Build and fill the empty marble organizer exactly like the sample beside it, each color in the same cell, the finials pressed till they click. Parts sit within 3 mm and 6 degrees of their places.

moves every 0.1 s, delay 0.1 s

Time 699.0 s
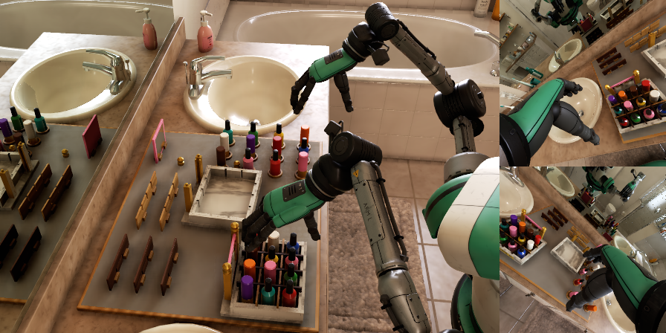C540 R539668497501600500400501499096t515488623i521606624m504606625r487607622l472604602e622677514 L512677410499600500600501502096t515512623i521394624m504394625r487393622l472396602e554654330

hold
R501496500e498500501 L501496500e496504502
R503488500500500501500e496496503 L502487500500500501500e492507505
R503479500e496487503 L503478500e491505508
R503473500e499477502 L503472500e494501510
R502472500e502471500 L502473500e496498511
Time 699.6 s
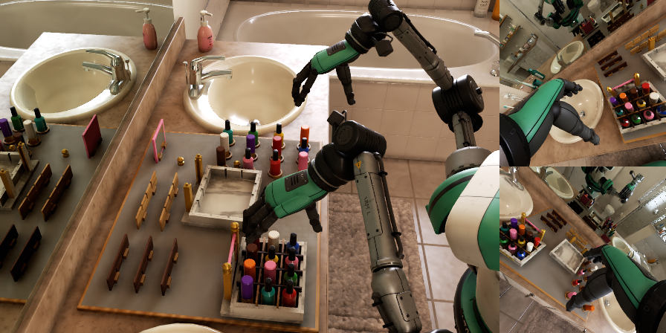C540 R539662497500600500400500499096t515488623i521606624m504606625r487607622l472604602e621674515 L512670410498600500600502502096t515512623i521394624m504394625r487393622l472396602e552656332

R500476500e503473500 L500477500e499496509
R498481500e503476500 L498482500e500496508
R497484499e503479501 L498485500e499499509
R497487499e501482502 L497488500e499502509
R498494500500500499500e498491503 L498495500e498508509
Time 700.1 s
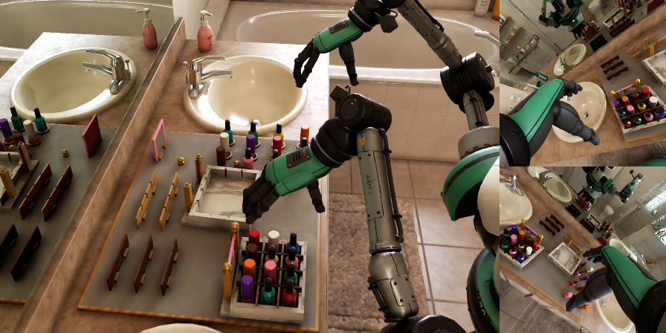C540 R539650497500600500400500499096t515488623i521606624m504606625r487607622l472604602e623660515 L512659410499600500600501502096t515512623i521394624m504394625r487393622l472396602e551654337

R498500500 L499501500500500499500e498509505
L499502500e499506502
Re500501500 Le500501501
hold
hold
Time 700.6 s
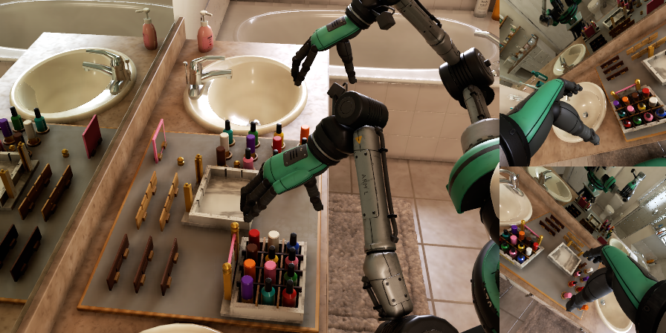C540 R538650497501600500400501499096t515488623i521606624m504606625r487607622l472604602e622658516 L512659410500600500600500501096t515512623i521394624m504394625r487393622l472396602e551657339

B502494497
R501499500 B507482491
B514468484
B519456477
B521448473
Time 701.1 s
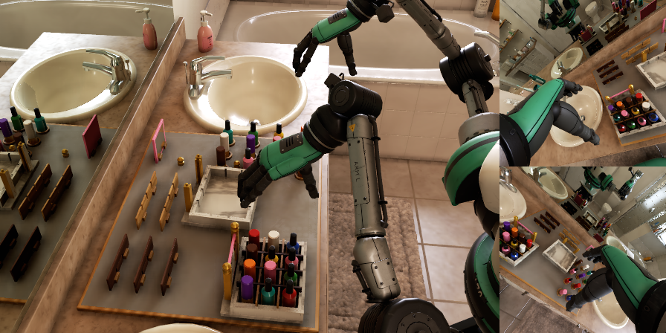C540 R539649507501600500400501502096t515488623i521606624m504606625r487607622l472604602e622658522 L509658421499600500600501498096t515512623i521394624m504394625r487393622l472396602e547657348

B522445472
B521447473
B519454477
B514465482
B509480489
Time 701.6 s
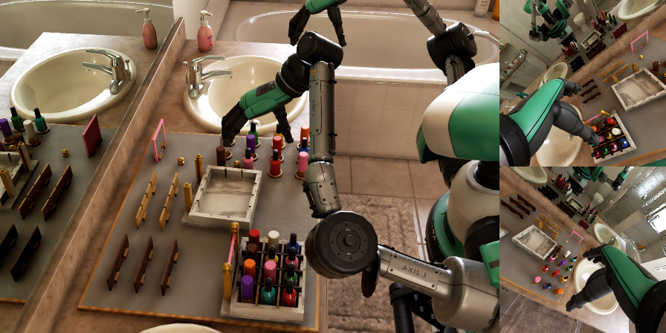C540 R539650545501600499401501511096t515488623i521606624m504606625r487607622l472604602e624658550 L502659462500600499599500489096t515512623i521394624m504394625r487393622l472396602e532657384

hold
hold
hold
hold
hold
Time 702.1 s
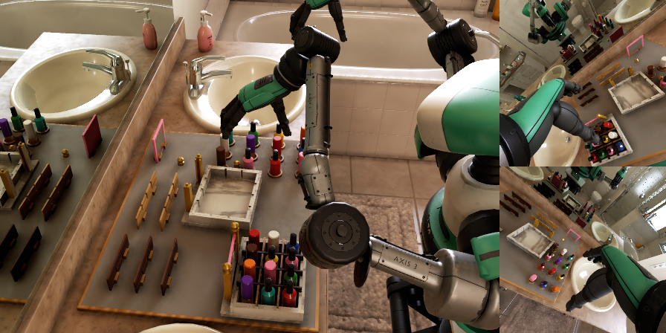C540 R540649547501600500401501513096t515488623i521606624m504606625r487607622l472604602e625658555 L501658464500600500599501488096t515512623i521394624m504394625r487393622l472396602e530657391

hold
hold
hold
hold
hold
